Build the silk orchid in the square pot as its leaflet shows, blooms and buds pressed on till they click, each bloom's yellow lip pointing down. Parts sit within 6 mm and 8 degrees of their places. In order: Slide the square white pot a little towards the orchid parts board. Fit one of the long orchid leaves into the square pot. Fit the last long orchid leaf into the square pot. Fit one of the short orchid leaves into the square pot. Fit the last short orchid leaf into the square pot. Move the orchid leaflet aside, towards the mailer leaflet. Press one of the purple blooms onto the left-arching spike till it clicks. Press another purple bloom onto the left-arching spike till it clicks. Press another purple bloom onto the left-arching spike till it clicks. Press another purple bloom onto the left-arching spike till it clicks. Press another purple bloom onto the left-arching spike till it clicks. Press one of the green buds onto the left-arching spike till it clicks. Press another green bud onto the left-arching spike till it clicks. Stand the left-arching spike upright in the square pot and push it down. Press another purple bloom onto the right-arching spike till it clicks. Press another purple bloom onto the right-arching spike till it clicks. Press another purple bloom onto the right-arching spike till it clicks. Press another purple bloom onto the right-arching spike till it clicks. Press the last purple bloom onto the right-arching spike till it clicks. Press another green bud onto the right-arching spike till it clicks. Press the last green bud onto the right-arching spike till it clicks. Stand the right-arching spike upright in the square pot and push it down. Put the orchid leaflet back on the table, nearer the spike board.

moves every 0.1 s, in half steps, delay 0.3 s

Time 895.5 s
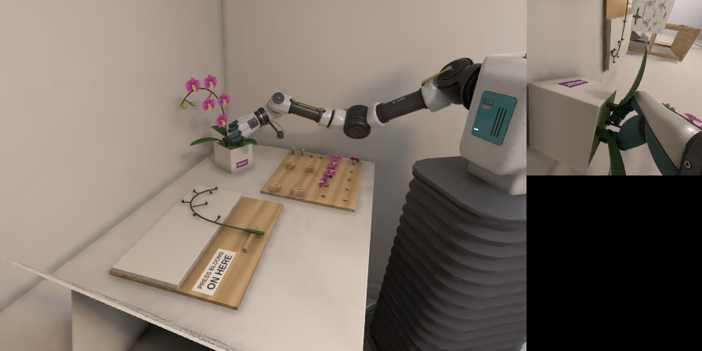C528 R471605523417550526471501404016t515531624i518565624m504559626r491538559l479538554e593582511

R543470486i502497500m500503500
R532476489
R525480490i501498500
R515486492
hold
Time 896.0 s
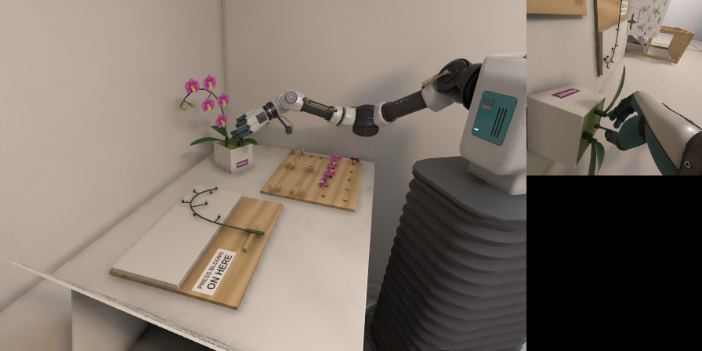C528 R481598520418550526470501404014t515531624i520563625m503557625r491538559l479538554e604582520

Ri501500501
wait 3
Rt499494502i499508502m501497497
Rt499479502i497524502m502486481r499501501l500500501
Rt500466500i496536499m502484463r499501503l500500502
Rt501465497i495533496m502491459r500502506l500500503
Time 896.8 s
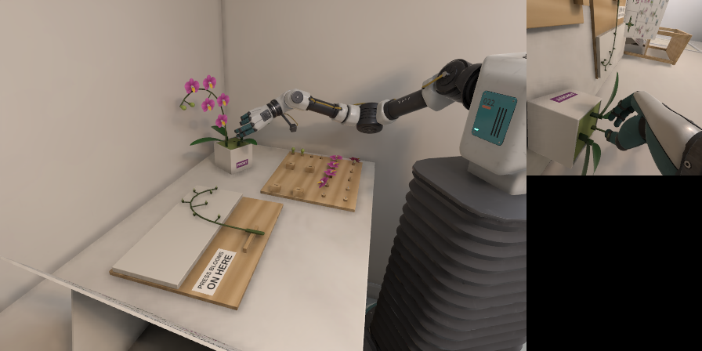C528 R482597520418550526471501404016t515530625i521564626m504557625r491538559l479538554e606581522

Rt501476497m501500470
Rl501500502
Rt500496499
Rr500501501l500501501
R504492497498500499500t500511501i500492501l500501502
